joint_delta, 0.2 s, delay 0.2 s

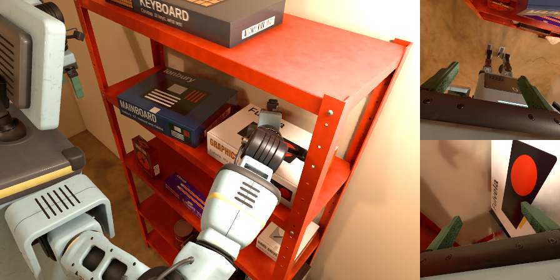R joints 5 106 27 98 -51 41 -111, 522 -419 1344, 79 46 -40, -35 -20 -92, 110. L joints 157 38 -91 113 -38 101 -100, 258 144 1337, 0 0 -100, 0 -100 0, 110. Torso joints 494. Camera -6 -733 1822, 53 53 -66, 70 -71 -1

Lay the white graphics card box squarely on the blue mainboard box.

R524474480523471501514500 L500498500499500500501500
